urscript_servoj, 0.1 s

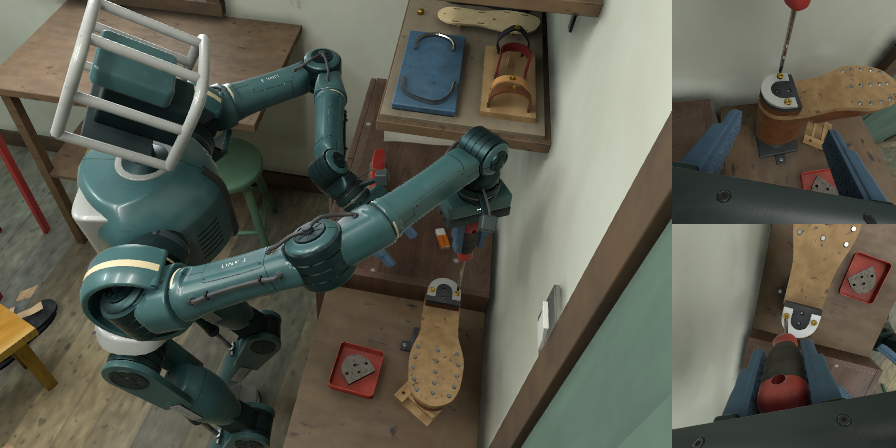R joints 113 1 -105 40 -69 98 111, 593 -64 371, 6 -6 -100, -96 -27 -4, 32. L joints 92 35 -93 124 -141 62 72, 481 -3 281, 69 -45 -57, -54 -84 0, 76. Torso joints 391. Base. Camera 367 -731 1186, -1 65 -76, 100 2 0
servoj([1.9778, 0.0228, -1.8356, 0.7003, -1.2040, 1.7174, 1.9391]) # right
rq_move(182) # right
servoj([1.6089, 0.6048, -1.6284, 2.1706, -2.4571, 1.0746, 1.2511]) # left
rq_move(78) # left
set_torso([0.391])
set_base([0.000, 0.000, 0.0000])

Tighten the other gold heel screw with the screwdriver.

servoj([1.9726, 0.0660, -1.7902, 0.7724, -1.2443, 1.6884, 1.4440]) # right
rq_move(255) # right
servoj([1.6086, 0.6050, -1.6287, 2.1711, -2.4580, 1.0749, 1.2515]) # left
